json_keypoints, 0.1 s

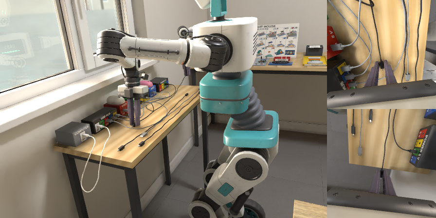R 369 -464 83, 0 -12 -99, 100 -7 1, 10. L 416 158 15, 1 13 -99, -100 8 0, 18. Base. Camera -148 1071 471, 39 -85 -36, -92 -38 -9
{"right": {"points": [369.2, -448.9, 202.1, 353.9, -462.5, 82.9, 383.7, -464.6, 83.1]}, "left": {"points": [414.3, 142.6, 133.8, 396.5, 159.3, 14.8, 434.6, 156.3, 14.8]}, "base": [0.0, 0.0, 0.000]}

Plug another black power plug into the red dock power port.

{"right": {"points": [369.0, -448.7, 202.6, 358.6, -462.6, 83.4, 378.6, -464.1, 83.5]}, "left": {"points": [414.5, 143.3, 134.0, 405.7, 158.8, 14.9, 425.6, 157.2, 14.9]}}
